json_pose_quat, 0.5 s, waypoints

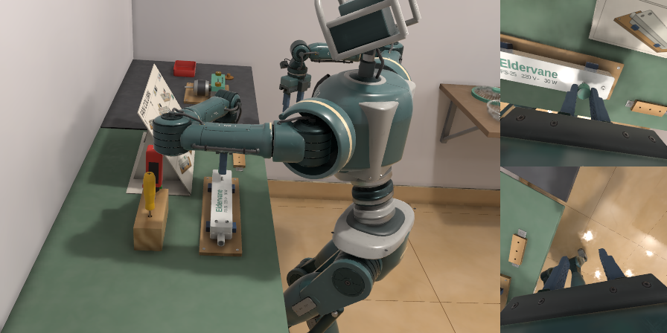R 392 -368 144, 1 0 -100, -26 -97 -1, 56. L 377 79 98, 0 0 -100, 57 -82 0, 23. Base. Camera -368 1209 862, 44 -76 -49, -84 -54 8
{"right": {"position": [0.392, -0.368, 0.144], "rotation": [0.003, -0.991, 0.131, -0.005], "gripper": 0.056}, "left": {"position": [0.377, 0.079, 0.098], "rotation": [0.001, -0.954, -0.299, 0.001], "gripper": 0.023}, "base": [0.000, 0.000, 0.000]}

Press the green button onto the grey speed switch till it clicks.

{"right": {"position": [0.392, -0.367, 0.144]}, "left": {"position": [0.376, 0.079, 0.074], "rotation": [0.003, -0.954, -0.300, -0.001], "gripper": 0.000}}
